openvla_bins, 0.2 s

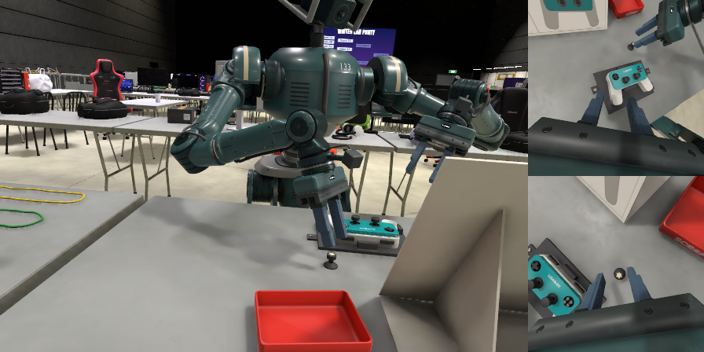R 130 110 638, 25 97 3, -63 18 -76, 39. L 340 -8 745, -54 84 -11, -74 -40 54, 40. Base. Camera 330, 5 -96 -27

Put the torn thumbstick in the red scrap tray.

126 142 130 127 129 128 90 128 128 128 128 128 128 93 128 128 128
